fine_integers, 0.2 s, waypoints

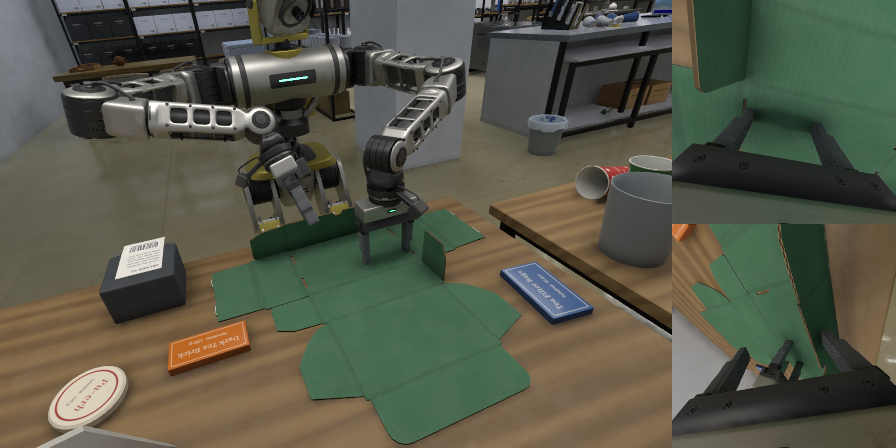R 437 -78 94, 53 25 -81, -85 16 -51, 100. L 505 54 15, 1 0 -100, 1 -100 0, 80. Base. Camera 1047 -221 448, -82 26 -51, 35 94 -8
43698,-7837,9377,-17096,18652,-2502,10037,50480,5403,1485,31411,185,147,7993,0,0,0

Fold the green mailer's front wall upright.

45913,-8062,8067,-16860,18605,-2122,10027,50342,5392,445,31391,-12,17,7987,9,1,0
